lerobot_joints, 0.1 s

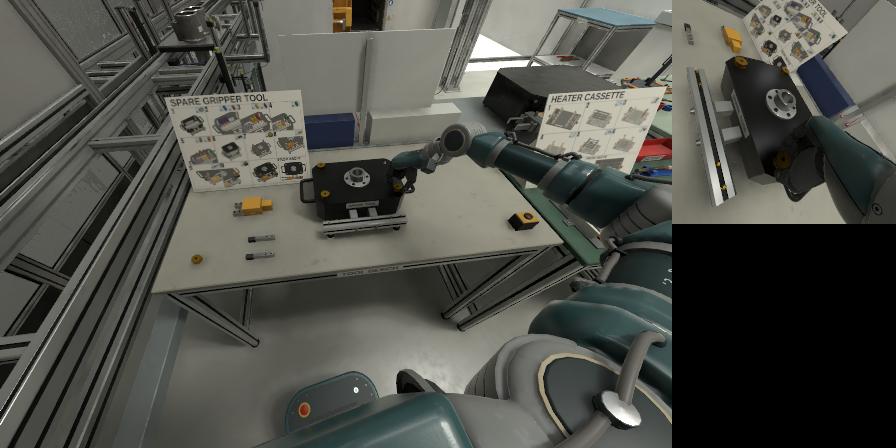R joints 77 76 -84 93 99 -48 -19, 553 -350 954, 0 2 -100, 86 51 1, 10, tips 10 29 124, 19 63 126, 7 45 70, -10 42 62, -22 40 56. Torso joints 707. Base. Head -17 52. Camera 125 -27 1421, 59 -18 -79, -29 -96 0
{"j1.pos": 76.7, "j2.pos": 76.1, "j3.pos": -83.6, "j4.pos": 93.2, "j5.pos": 98.9, "j6.pos": -47.6, "j7.pos": -18.9, "grip.pos": 11, "thumb_x.pos": 10.0, "thumb_y.pos": 29.0, "thumb_z.pos": 124.4, "index_x.pos": 18.7, "index_y.pos": 63.5, "index_z.pos": 125.5, "middle_x.pos": 6.6, "middle_y.pos": 44.9, "middle_z.pos": 70.1, "ring_x.pos": -10.3, "ring_y.pos": 41.6, "ring_z.pos": 62.4, "little_x.pos": -21.8, "little_y.pos": 40.2, "little_z.pos": 56.0, "t1.pos": 707.3, "forward.pos": 0.0, "left.pos": 0.0, "turn_left.pos": 0.0, "pan.pos": -16.9, "tilt.pos": 52.0}

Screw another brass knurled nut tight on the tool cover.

{"j1.pos": 76.7, "j2.pos": 76.2, "j3.pos": -83.6, "j4.pos": 93.3, "j5.pos": 98.8, "j6.pos": -47.6, "j7.pos": -18.7, "grip.pos": 0, "thumb_x.pos": 17.2, "thumb_y.pos": 42.6, "thumb_z.pos": 120.3, "index_x.pos": 17.2, "index_y.pos": 51.6, "index_z.pos": 121.5, "middle_x.pos": 6.6, "middle_y.pos": 44.8, "middle_z.pos": 70.1, "ring_x.pos": -10.3, "ring_y.pos": 41.6, "ring_z.pos": 62.6, "little_x.pos": -21.0, "little_y.pos": 40.3, "little_z.pos": 55.1, "t1.pos": 707.3, "forward.pos": 0.2, "left.pos": -0.1, "turn_left.pos": 0.0, "pan.pos": -16.9, "tilt.pos": 52.0}
